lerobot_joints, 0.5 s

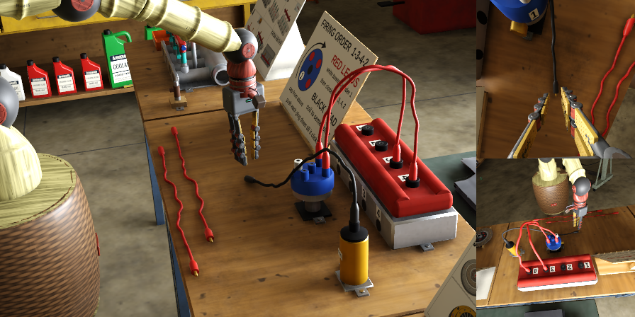R joints -15 -2 92 34 -1 57 -90, 598 145 85, 0 -2 -100, -96 -26 1, 27. Torso joints 262. Camera 213 -1482 951, 19 86 -47, 97 -25 -6
{"j1.pos": -14.6, "j2.pos": -2.3, "j3.pos": 91.7, "j4.pos": 33.9, "j5.pos": -0.9, "j6.pos": 56.8, "j7.pos": -90.2, "grip.pos": 20, "t1.pos": 261.9}

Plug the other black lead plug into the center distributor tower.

{"j1.pos": -13.2, "j2.pos": 2.4, "j3.pos": 92.1, "j4.pos": 33.0, "j5.pos": -1.0, "j6.pos": 52.6, "j7.pos": -91.5, "grip.pos": 20, "t1.pos": 261.8}
